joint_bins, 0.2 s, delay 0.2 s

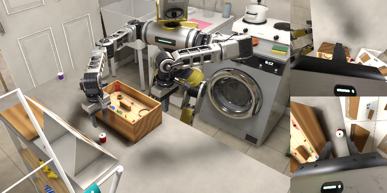R joints 93 -2 -92 32 94 -92 -45, 597 -53 122, 0 0 -100, 98 -21 0, 48. L joints 121 39 -113 92 113 -86 -54, 473 197 202, 0 0 -100, 98 -20 0, 0. Torso joints 391. Base. Camera 1171 576 852, -67 -45 -59, -53 85 -5

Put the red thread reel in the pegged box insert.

120 125 128 122 124 135 125 110 128 128 128 128 128 128 128 0 128 128 128 128
